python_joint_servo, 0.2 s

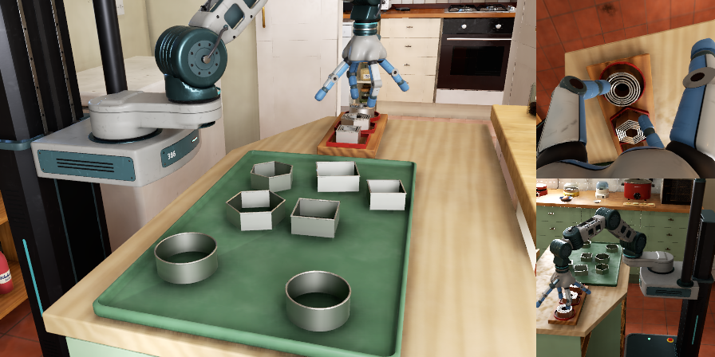R joints -5 -48 42 69 1 69 109, 521 399 85, 1 1 -100, 55 -83 0, 74, tips 0 -46 157, 122 0 140, 0 46 158, -122 0 140. Torso joints 582. Base. Camera 673 -891 383, -29 88 -38, 95 30 -3
arm.servo_j([-0.079, -0.841, 0.734, 1.198, 0.012, 1.199, 1.896])
arm.gripper.move(0.074)
arm.move_thumb(0.000, -0.046, 0.157)
arm.move_index(0.122, 0.000, 0.140)
arm.move_middle(0.000, 0.046, 0.158)
arm.move_ring(-0.122, 0.000, 0.140)
torso.move(0.582)
base.move(0.000, 0.000, 0.000)

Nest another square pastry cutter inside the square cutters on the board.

arm.servo_j([0.024, -0.881, 0.655, 1.320, 0.005, 1.164, 1.875])
arm.gripper.move(0.073)
arm.move_thumb(0.000, -0.046, 0.158)
arm.move_index(0.123, 0.000, 0.139)
arm.move_middle(0.000, 0.046, 0.157)
arm.move_ring(-0.124, 0.000, 0.138)
